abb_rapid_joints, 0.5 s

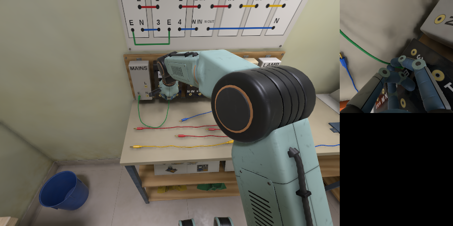R joints -19 27 73 -15 47 26, 638 181 78, 40 0 -92, 92 0 40, 19, tips 0 28 102, 7 -9 137, -9 -10 137. Torso joints 106. Base. Camera 73 205 535, 70 -4 -71, -6 -100 0
MoveAbsJ [-19.1,26.9,72.7,-14.9,47.0,26.1], vmax, fine, tool0;
g_MoveTo 19.3;
Set_thumb [0.0,28.3,102.0];
Set_index [7.1,-9.2,136.8];
Set_middle [-8.7,-9.6,137.1];
Set_torso [105.6];
Set_base [0.0,0.0,0.0];

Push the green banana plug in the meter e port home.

MoveAbsJ [-19.2,25.9,74.8,-15.4,45.8,26.7], vmax, fine, tool0;
g_MoveTo 10.2;
Set_thumb [0.0,27.8,99.5];
Set_index [12.3,-0.1,141.9];
Set_middle [-13.2,-0.4,142.2];
Set_base [0.2,0.0,0.0];
